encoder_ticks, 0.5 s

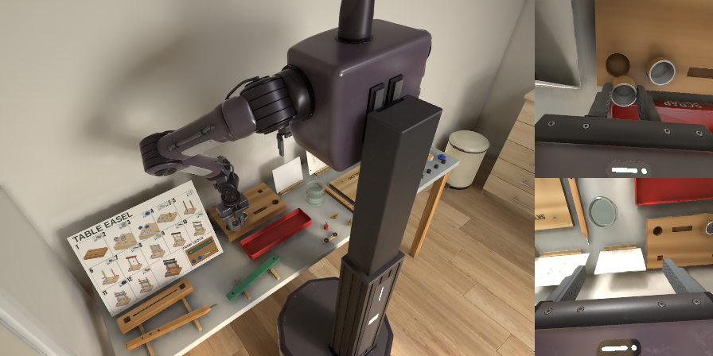R joints -6 3 -27 116 -1 -109 28, 367 -73 1032, 0 0 -100, 0 100 0, 110. L joints 55 47 -112 91 -41 -25 128, 336 238 832, 1 1 -100, 0 -100 -1, 35. Torso joints 945. Base. Camera -460 570 1797, 64 -39 -66, -57 -82 -7
1977,2082,1743,3365,2041,810,2361,110,2674,2581,776,3086,1578,1767,3505,35,945,0,0,2048

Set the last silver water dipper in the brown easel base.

1977,2082,1744,3365,2041,810,2361,110,2675,2574,781,3061,1577,1784,3494,25,945,0,0,2048
